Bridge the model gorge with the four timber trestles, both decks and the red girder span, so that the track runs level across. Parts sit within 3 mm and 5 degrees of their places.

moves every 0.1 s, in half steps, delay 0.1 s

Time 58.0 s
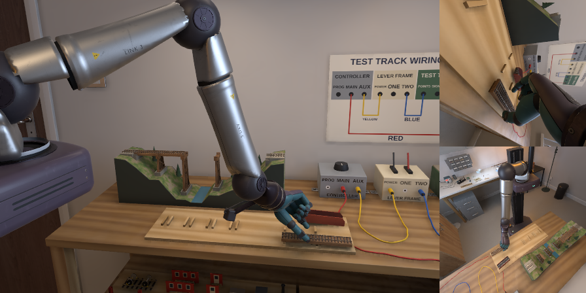C516 R552617460563576486523499597032t515514624i515579626m507543574r490540566l479539560e490492434

R504522497
hold
R498504499
hold
hold
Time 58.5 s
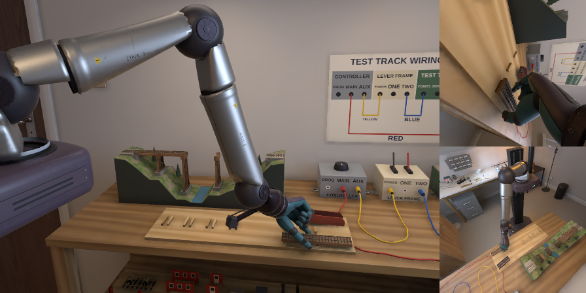C516 R553620460563576486523499597032t515514624i515579626m507543574r490540566l479539560e491494434

hold
hold
hold
R497498501
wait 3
Rt499505500i500495500
hold
Rt500505500i500494500
Rt500504500i500494500
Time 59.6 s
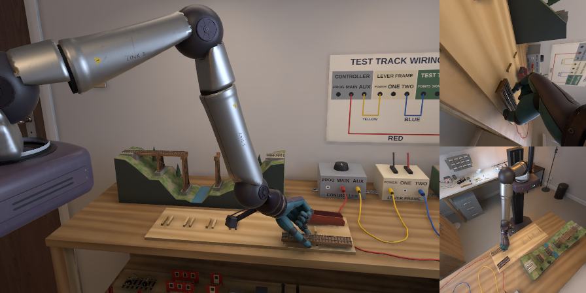C516 R553620460563576486523499597025t515519624i515574626m507543574r490540566l479539560e491495434

Rt500504500i500494500
Rt500504500i500494500
Rt500504500i500493500
Rt501503500i501495499
Rt501507499i502492498m500500498r500500498l500501498
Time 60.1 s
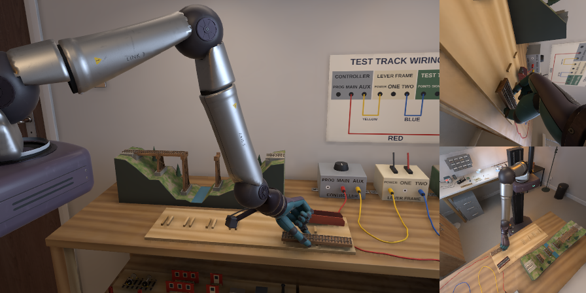C516 R553620460563576486523499597020t515521625i515569626m507543574r490540566l479539560e491494434

Rt501512497i502488496m500500497r500500497l501500497
R498496499i501489497m500500497r500500497l501500497
R498486499t501514497i501488497m500500497r500500497l501500497
R498472499m500500497r500500497
R498452499t501513498m500500497r500500497l500500498
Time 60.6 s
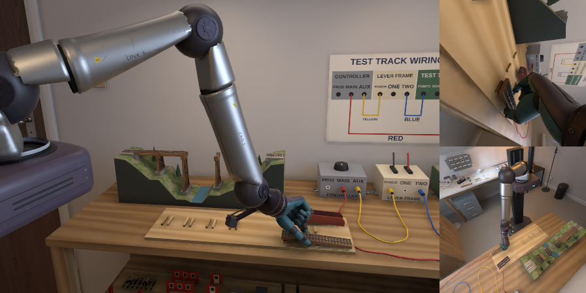C516 R553618460564576486523499597019t515522624i515568625m507544569r490540561l479539556e490493434

R498432499501500498500m500500497r500500497l500500498
R495406504
R490384513m500500497r500501498l500501498e463402489
R479374534499498497500e448394499
R466376557
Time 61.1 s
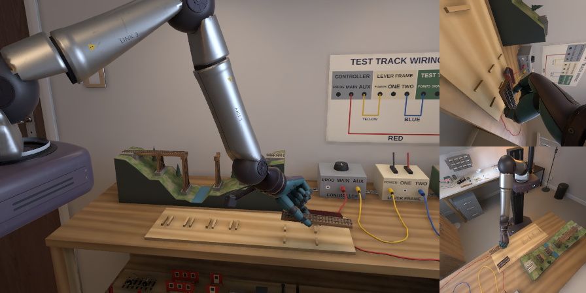C516 R551599463565575486522499598019t515522624i515568625m507544565r491541558l479540553e485478432

R452394583499498497500m500501498r499501498l500501499
R443414603
R436432615499500497500
R432442622499500497500m500501499r500502499l500501499
R428448625
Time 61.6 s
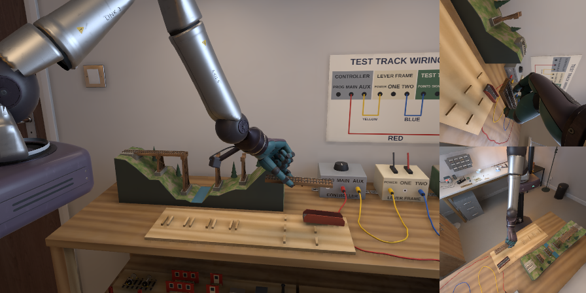C516 R542584481566574486521499598019t515522624i515568625m507545563r490542556l478541551e470465443

R428450625499500497500
R430450626499498497500
R429450628
R429450628499498497500
R427452627
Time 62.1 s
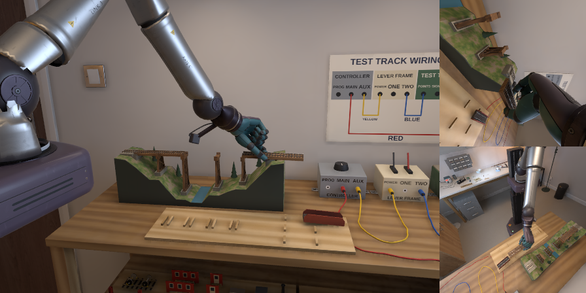C516 R529575505567573486521499598020t515522624i515568625m507545563r490543556l478542551e449462457

R429456628499500497500
R430466626500500496500
R436494615
R443528599500498496500
R460552567
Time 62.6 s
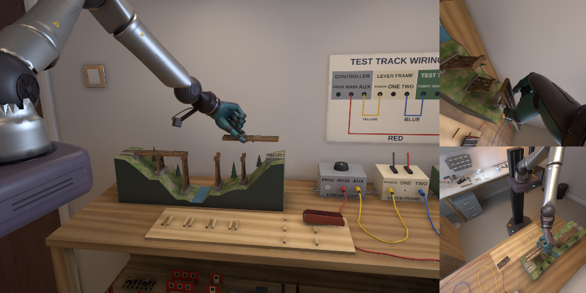C516 R515572530568572486520499598020t515522624i515568625m507545563r490543556l478542551e426470471

R477560538
R492544514
hold
R501508498
hold
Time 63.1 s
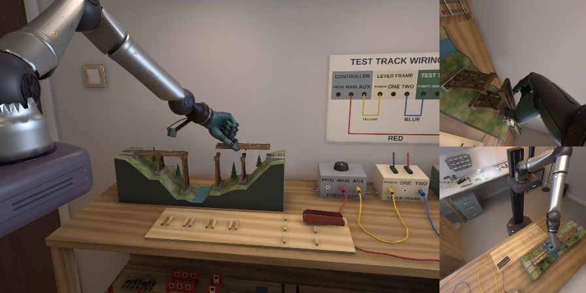C516 R513579534569571486520499598020t515522624i515568625m507545563r490543556l478542551e422479476

hold
hold
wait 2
R503498495
hold
hold
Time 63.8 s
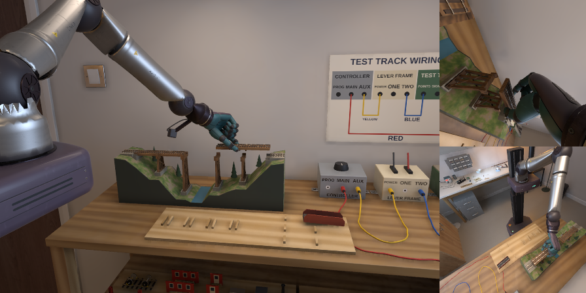C516 R513579533569571487520499598020t515522624i515568625m507545563r490543556l478542551e422479476

hold
hold
R498510499499498502500
R498520499496498503500
R498526499
R498524499
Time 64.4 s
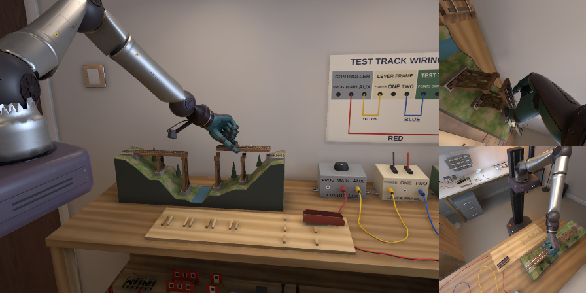C516 R513582534568572486519501598020t515522624i515568625m507545563r490543556l478542551e423480477

R499520497e517510503
R501518498e517510503
R504514497e515508502
R504512497e510510503
R502510497e505510503
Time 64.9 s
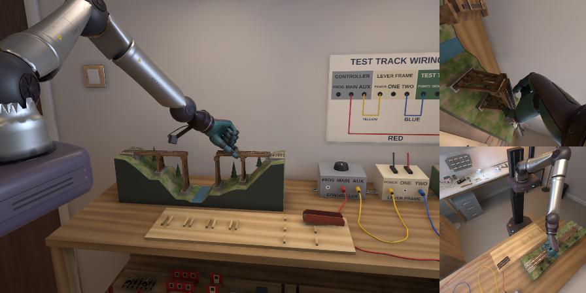C516 R513585534568572486519501598020t515522624i515568625m507545563r490543556l478542551e426482477

R501508498e503508502
Re503506502
Re502504501
Re502504501
R500500496e499504502
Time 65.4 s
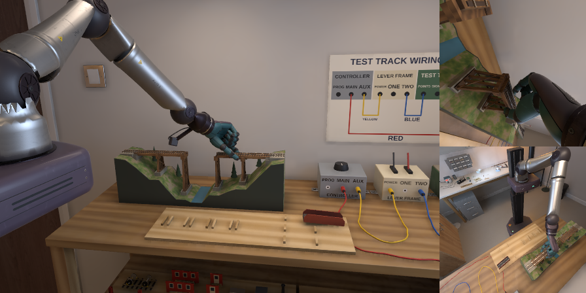C516 R513587534568572486519501598020t515522624i515568625m507545563r490543556l478542551e426482477

Re499502502
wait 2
Rt500510498i501491498
Rt500503500i500497500
Rt500499500i500501500
Rt500497500i500503500
Rt500495500i500505500
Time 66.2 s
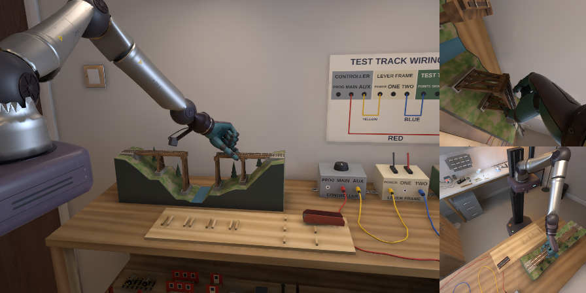C516 R513587534568572486519501598022t515521625i515570626m507545563r490543556l478542551e426482477

Rt500491500i500511500m500499505r500498504l500498504
R501498498t500495500i500508500m500498507r500499504l500499503
Rm500498507r500498507l501498505
Rm499500506l501500503
Rm499500505r500500503l500500503
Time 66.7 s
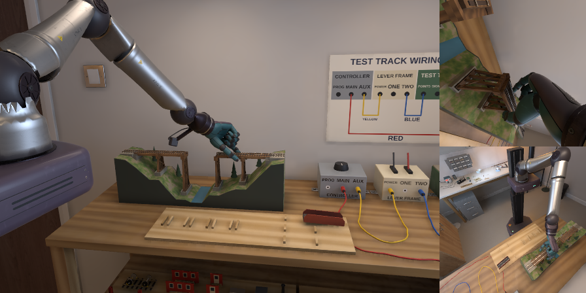C516 R513587533568572486519501598033t515514625i515580626m507543570r490541562l478540555e426482477

R501496498r500500502l500500502
R501482498r500500502
R503462495l500500501
R513440484502498501500r500500502l500500501
R528428470r500500501
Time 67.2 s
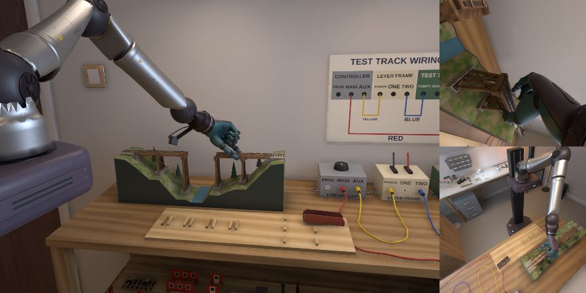C516 R513583533568572486519501598033t515514625i515580626m506543574r490540565l478540558e426479476

R556438444501498503500i500499500
R579460423501498503500
R597486407501498503500l501499501
R605502401
R606512399503498504500
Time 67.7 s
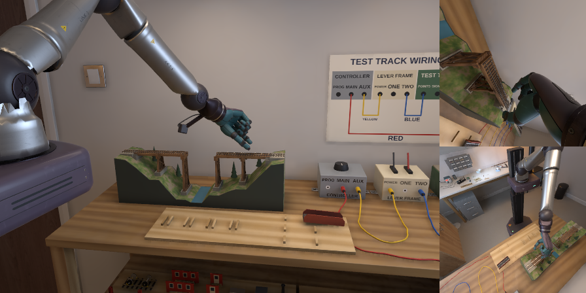C516 R526575522568573487518501598032t515514625i515579626m506543574r490540566l479539559e445468464

R607518397503496504500
R607520397
R607520397
R605524398503498504500
R604532400
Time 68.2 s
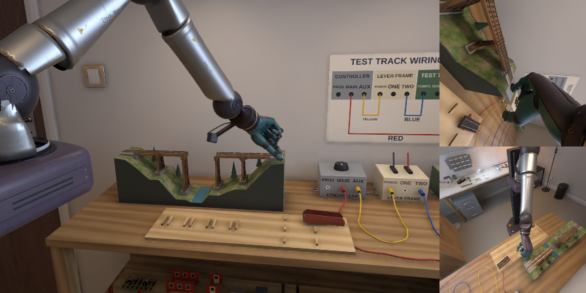C516 R548580501566574489516501599032t515514625i515579626m506543574r490540566l479539560e471469446

R595552407503498504500
R584574419
R562600438502496501500
R541616459502496501500
R520614477
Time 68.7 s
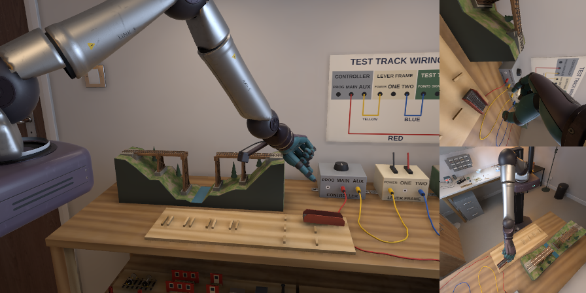C516 R564595487565575491514500599032t515514625i515579626m506543574r490540566l479539560e489483430

R507600488502498501500e537590484
R500566496e522562489
R497536496502500501500e514538492
Re504516500
hold
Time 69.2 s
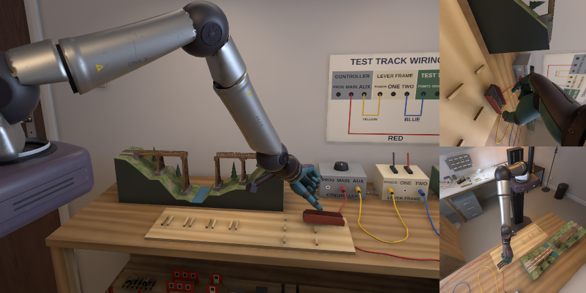C516 R565608485565576492514499599032t515514625i515579626m506543574r490540566l479539560e493494428

hold
hold
R501510498
R505522498
R508534498
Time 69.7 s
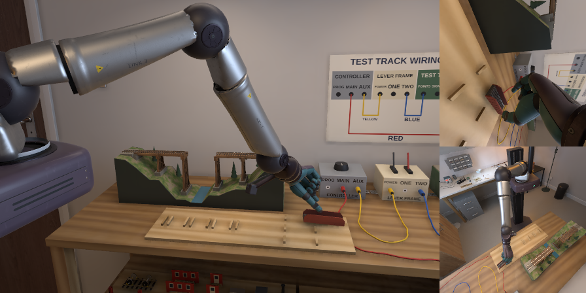C516 R565609485564576492514499599032t515514625i515579626m506543574r490540566l479539560e494496428

R510536499
R508536498498500499500
R505532498
R504522497
hold
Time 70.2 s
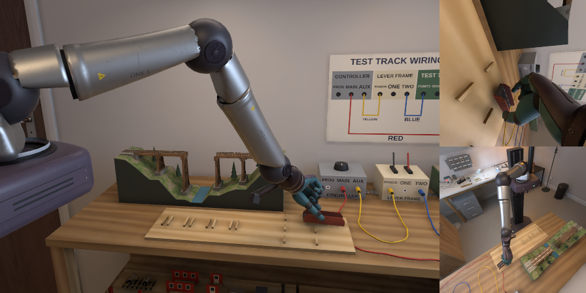C516 R567616485565576491514500599032t515514625i515579626m506543574r490540566l479539560e495503428

hold
R498498499
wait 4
R496496503
hold
hold
R496498500
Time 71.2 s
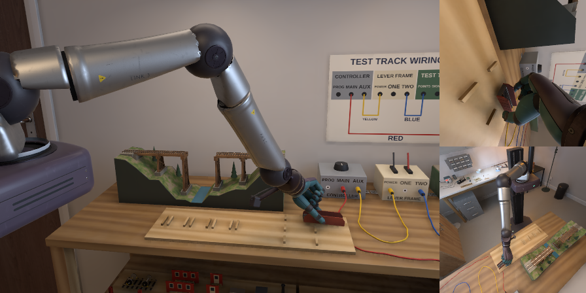C516 R567617485565576491514500599032t515514625i515579626m506543574r490540566l479539560e495503429

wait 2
R498498499
Rt500505500i500495500
hold
Rt500505500i500494500
Rt500504500i500494500
